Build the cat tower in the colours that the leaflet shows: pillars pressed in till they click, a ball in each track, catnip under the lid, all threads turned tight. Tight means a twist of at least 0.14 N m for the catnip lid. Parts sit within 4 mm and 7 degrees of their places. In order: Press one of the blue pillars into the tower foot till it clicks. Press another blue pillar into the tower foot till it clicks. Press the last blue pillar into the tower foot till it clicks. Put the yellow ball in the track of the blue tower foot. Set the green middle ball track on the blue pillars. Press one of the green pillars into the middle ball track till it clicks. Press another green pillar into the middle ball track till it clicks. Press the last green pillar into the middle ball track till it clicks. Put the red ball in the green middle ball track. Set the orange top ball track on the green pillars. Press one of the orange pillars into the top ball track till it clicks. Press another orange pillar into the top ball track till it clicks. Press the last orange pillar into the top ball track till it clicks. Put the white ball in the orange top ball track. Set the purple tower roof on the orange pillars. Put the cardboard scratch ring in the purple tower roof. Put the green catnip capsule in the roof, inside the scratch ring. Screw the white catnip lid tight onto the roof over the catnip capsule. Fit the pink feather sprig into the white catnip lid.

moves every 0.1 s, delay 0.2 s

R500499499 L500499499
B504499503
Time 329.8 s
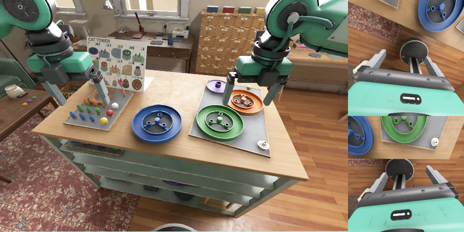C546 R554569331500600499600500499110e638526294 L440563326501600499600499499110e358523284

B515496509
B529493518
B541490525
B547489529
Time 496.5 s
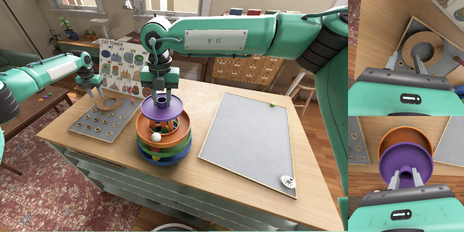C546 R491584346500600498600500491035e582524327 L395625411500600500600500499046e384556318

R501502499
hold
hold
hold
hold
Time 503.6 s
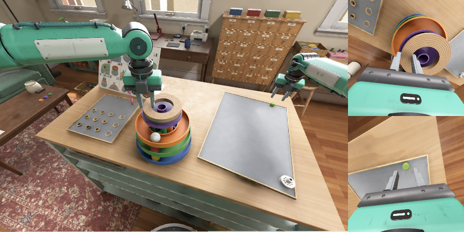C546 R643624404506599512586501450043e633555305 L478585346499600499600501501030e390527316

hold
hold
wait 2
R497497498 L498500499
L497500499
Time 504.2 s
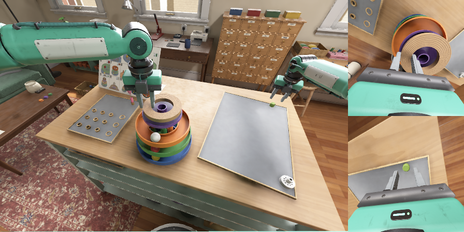C546 R643625405507599512586501450043e633556305 L478585346499600499600501501030e390527316

hold
R498498499
hold
hold
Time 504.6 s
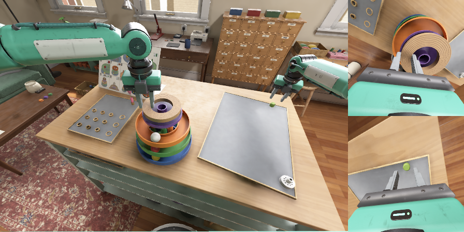C546 R643625405507599512586501450043e634556305 L477585346499600499600501501030e389527316

L499499499
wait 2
L499503498
L499508498
L499509498
L499508498
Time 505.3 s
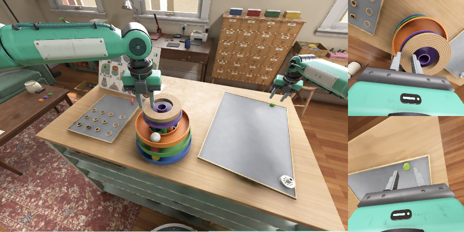C546 R643625405507599512586501450043e633556305 L477585346499600499600501501030e389527316

L499507498
L499506499
L499503499
hold
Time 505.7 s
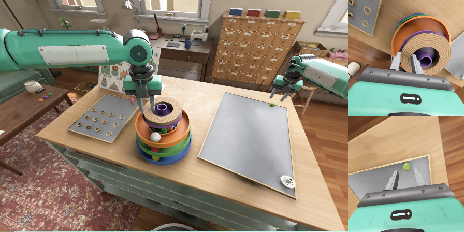C546 R643625405507599512586501450043e633556305 L477589346499600499600501501030e389529317

hold
L499499499
hold
hold
hold
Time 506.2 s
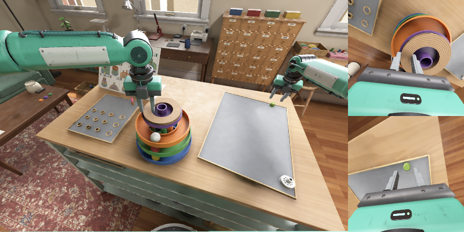C546 R643625405507599512586501450043e633556305 L477590346499600499600501501030e389529317

R501506499 L499500499500500500513
R502514499
R502518500
R501516501
R500513500
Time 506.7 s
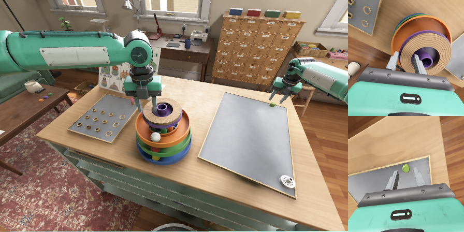C546 R644629405507599512586500450043e633557306 L477590346499600499600501501043e389529317

R499508499500500500477 L499497499
R499503499 L499491499
L499484498
L499483498
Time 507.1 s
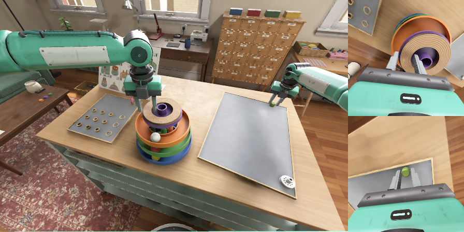C546 R644634405506599512586501450023e632561307 L477589346499600499600501501043e389529317

L499487499
R499499499500500500495 L499493500
hold
L499499499
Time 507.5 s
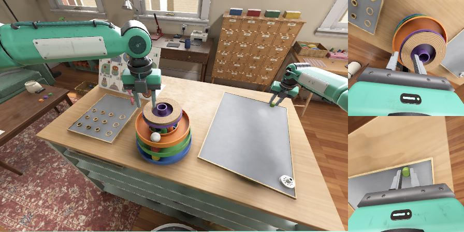C546 R644634406506599512586501450023e631561307 L477583346499600499600501501043e389527316

hold
R499498498 L498498499
R498491498 L493492504502501499500
R496481497 L485488511504502499500
R488468494500499499500 L474497522509504498500
R479460491500498499500 L465511530513506498500e473512486
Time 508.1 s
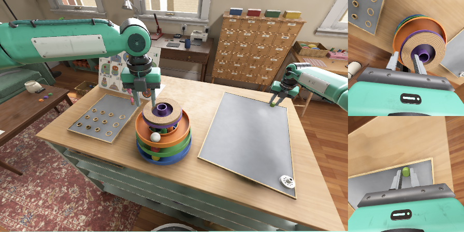C546 R644633405506599512586501450023e631560307 L476582347500600500600500500043e388527316

R469459487500497500500 L461521534515507498500e470517484
R462462485 L463523535517507497493e471520483
R458466483499497500500 L467523534517508497500
R455469482499497500500 L470522533518508497500
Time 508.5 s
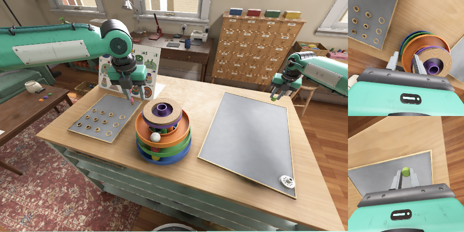C546 R636619403507599513588500452023e636553302 L464585359503599516600498493043e378530310

R454472481500497501500 L471523532518508497500
R453474480500497501500e500485498 L472524531518508497500
R452475480500496500500 L473525533517507497500
R451476481500496500500 L474527534517507497500
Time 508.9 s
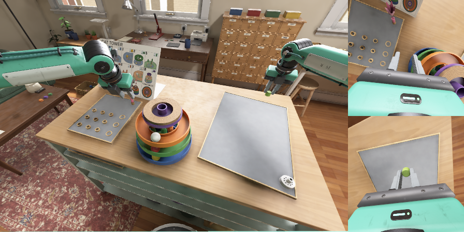C546 R619607396506599513589500455023e639546298 L452595373511591539598496481036e367540302

R451479481499497500500 L476529535516507497500e489523490
R450480480499497501500 L480529535515507497500e494522495
R450480480500496501500 L489527531512505498500e501519503
R451481480500496500500 L496524525508503498500
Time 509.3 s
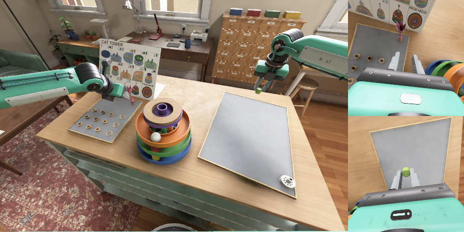C546 R599597388506599513591500460023e639541298 L441606388520579558595498470036e360550296

R451482479499496500500 L502517518505502499500
R451483479499496500500 L503511511
R450483480500496501500e483487513 L503505504
R450484479500497501500 L501500501
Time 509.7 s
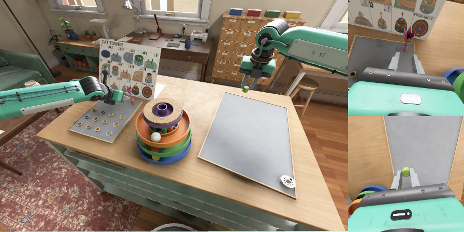C546 R578589380505599513593500465023e635536301 L438616400525571566594500465036e361557298

R450484479500497500500
R450486479500496500500
R450486480500496500500
R450487479500496501500e471487517
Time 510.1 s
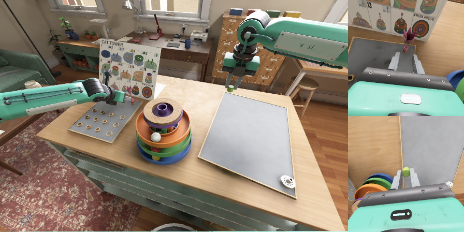C546 R557583372504599513595500469023e628531306 L439618401525570566594500465036e362557299

R449487479500497501500e469485516
R449488479500497500500
R449490479500497500500
R450491479500497500500
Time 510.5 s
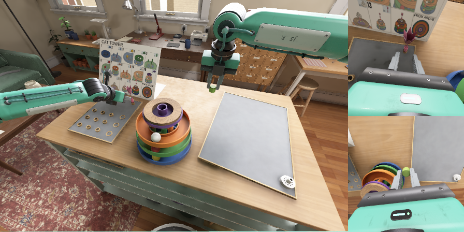C546 R536578364503599514597501474023e617525313 L439618401525571566594500465036e362557299

R450492479499497501500
R450493479499497501500e460490513
R451497480500497501500
R454500480
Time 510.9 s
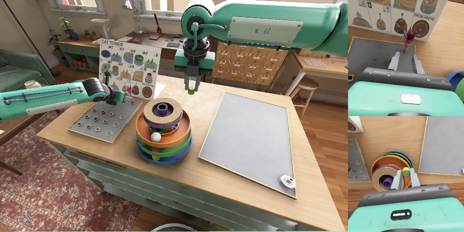C546 R514574356503599514598500478023e602521319 L439618401525570566594500465036e362557299

R462506484500498500500
R473511488
R486514493
R496512497
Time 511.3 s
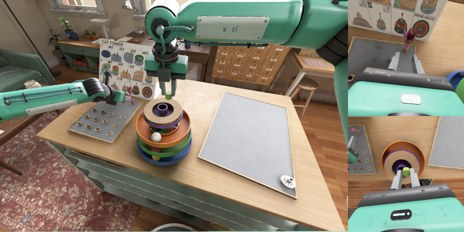C546 R495574349502599513598500481023e586518324 L439618401525570566594500465036e362557299

R501507498
hold
hold
hold
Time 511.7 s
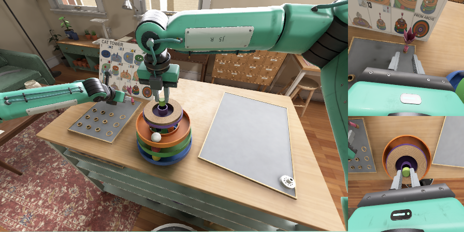C546 R491579347502599513598500482023e582520325 L439618401525571566594500465036e362557299

hold
hold
R503500500 L503499499
hold
L502498499
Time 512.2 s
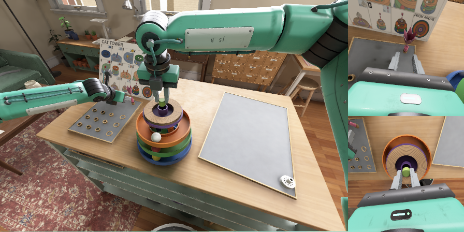C546 R491579347502599513598500482023e582520325 L439618401525570566594500465036e362557299

hold
hold
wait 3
R501506500
R500513501
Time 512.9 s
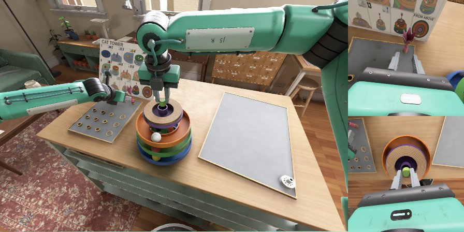C546 R492580347502599513598500482023e582520325 L439618401525570566594500465036e362557299

R500516500
R501513499500500500510
R501507499
hold
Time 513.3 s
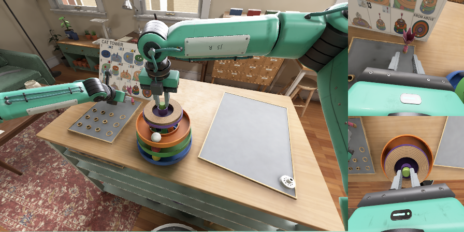C546 R491585348502599513598500482023e582523326 L439618401525571566594500465036e362557299

hold
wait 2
R506488498500499501500e505493496
R513479496e512489493
R530480492500498500500
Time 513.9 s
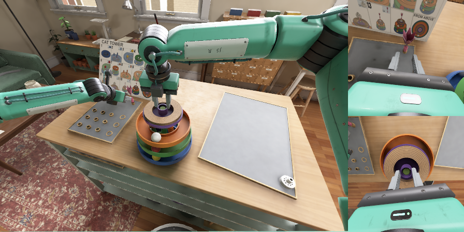C546 R491586348502599513598500482033e582524327 L439618401525570566594500465036e362557299

R546491487499497500500
R555500486499497500500 L502499499
R556505485499497500500
R554507485499496499500e549510480
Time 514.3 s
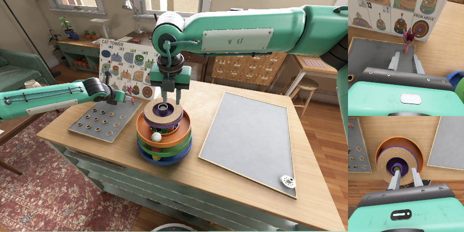C546 R502580345501599513599501485033e594521322 L440618401525570566594500465036e363557299

R553509484498496499500e550511476
R553510483498496500500e549514473
R554512482498496500529e549517470
R553513481498495500500e546518467
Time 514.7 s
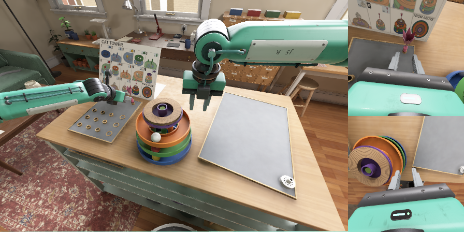C546 R524583339501599511600500490033e615525313 L439618401525570566594500465036e362557299

R552514480498495499500e544518464
R551514480498495499500
R550515479498495499500
R550516477498495499500
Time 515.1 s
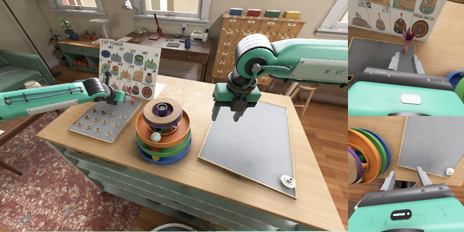C546 R546588332500600509600501497062e635532299 L439618401525571566594500465036e362557299

R549517476498496500500
R548518476498496500500
R547519476498496499500
R546520475498495499500
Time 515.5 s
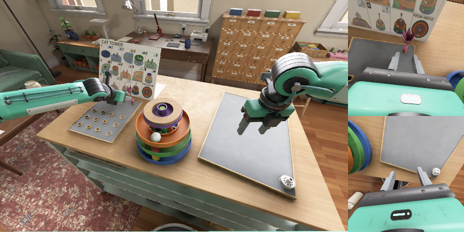C546 R567595323499600506600500504062e651542279 L439618401525570566594500465036e362558299

R545522474498496499500
R544524473498496499500
R542526473498496500500
R538528475499497500500
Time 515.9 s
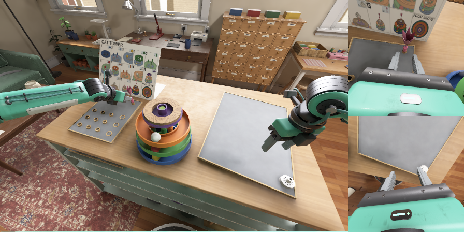C546 R586604313499600503599500511062e661552255 L439618401525570566594500465036e362558300

R533531478499497499500
R523531483e498510467
R513529489
R505522494500499500500
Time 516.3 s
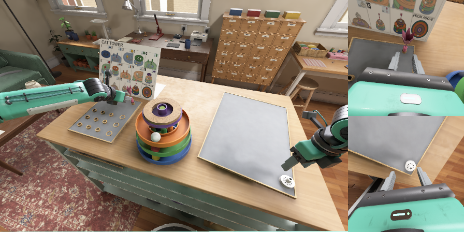C545 R602616303499600501599501516062e663559231 L439618401525570566594500465036e362558300

R501516497
R500508499
hold
hold
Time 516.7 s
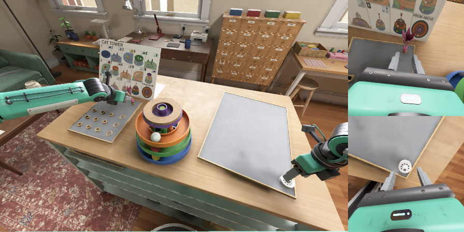C546 R606626299499600500598501518062e663561226 L439618402525571566594500465036e362558300

hold
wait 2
R498499500
R497499500
hold
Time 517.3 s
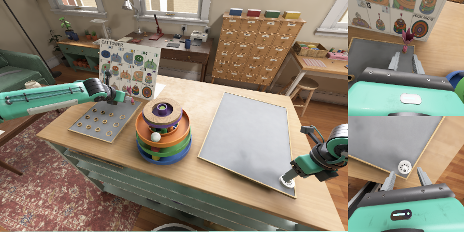C546 R606627299499600500598501517062e663561226 L439618401525571566594500465036e362558300

hold
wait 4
R499507498
R499515497500501499500
R499520497
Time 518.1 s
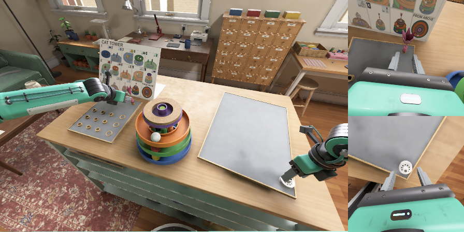C546 R605627300499600500598501517062e663561227 L439618401525571566594500465036e362558300

R499519498
R499515499
R500509499
R500504499
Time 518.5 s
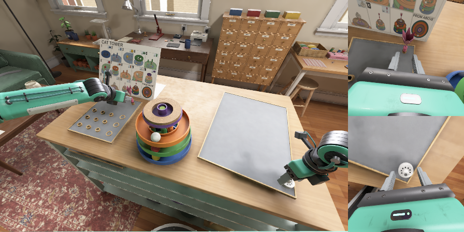C546 R605634299500600500599500517062e663560228 L439618401525571566594500465036e362558300

hold
R499500499500500500480
hold
hold
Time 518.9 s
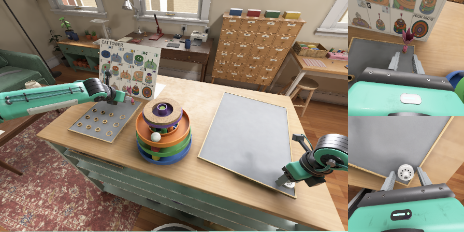C546 R605637299500600500599500517062e663560229 L439618401525570566594500465036e362558300

R499500499500500500496
hold
hold
R500492500
R498482502500499500500
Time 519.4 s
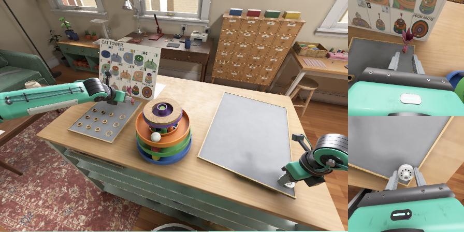C546 R605637299500600500599499517044e663560230 L439618401525571566594500465036e362558300

R492471508
R486463515500498500500
R477461521500497500500
R470462524500497500500
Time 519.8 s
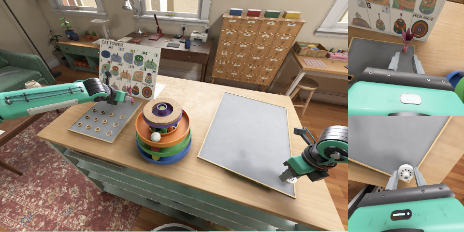C545 R603629302500600500598500518044e663560231 L439618402525570566594500465036e362558300

R465465525500496500500
R463468525500496500500e489480559
R461471525500496500500e486477559
R459472525500496500500e482476558
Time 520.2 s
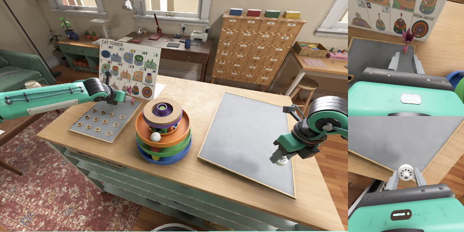C546 R591614312500600500597500523044e662556249 L439618401525571566594500465036e362558300

R457474524500496501500e477477556
R457475523500496500500e473477554
R456476522500496500500e471479551
R454477521501495501500e467480548
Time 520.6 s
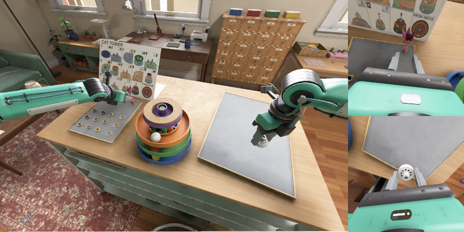C546 R574603323500600500596500528044e655546273 L439618401525571566594500465036e362558300

R453478520501495501500e465480545
R453479518500495500500e462481543
R452480517500495500500e460482540
R451481516500496500500
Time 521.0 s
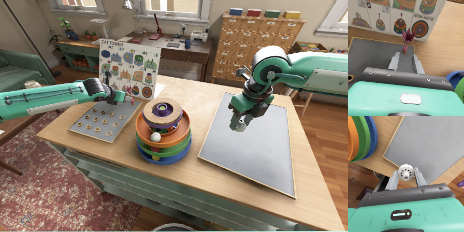C546 R555593332501600500594499535044e642537293 L439618401525571566594500465036e362558299

R450481514501496501500
R450482513501496501500
R450483512500496501500e454487528
R449485511500496500500e452486525
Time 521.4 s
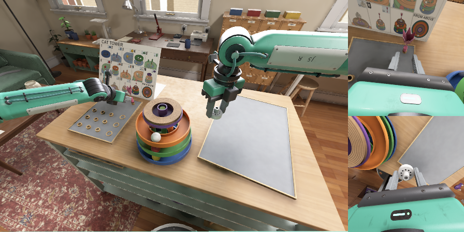C546 R534586339501600500592499540044e625530308 L439618401525571566594500465036e362557299

R449486510501496500500
R448488509501496500500
R450490508500497501500
R453494507500497501500
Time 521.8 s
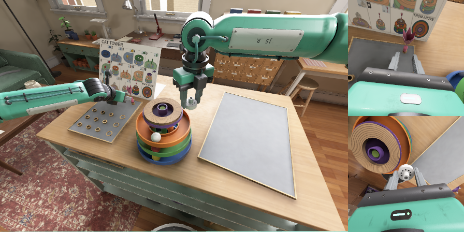C546 R513580344501600500589499545044e605524319 L439618401525571566594500465036e362557299

R461501505e461499511
R470506503501498500500
R484510501
R494511500
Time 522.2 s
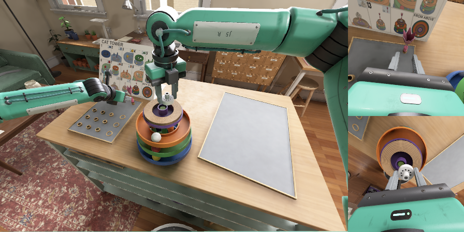C546 R494579347501600500587499549044e586523325 L440618401525570566594500465036e363557299

R500507500500500501500
hold
hold
hold
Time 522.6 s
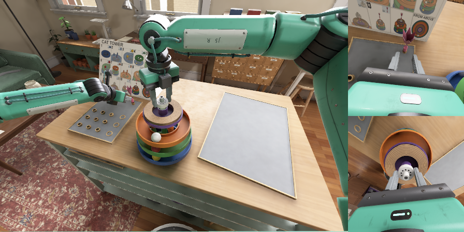C546 R491583348501600500587499549044e581524327 L440618401525571566594500465036e362557299

hold
R502499498
R503499498
R503499498
hold
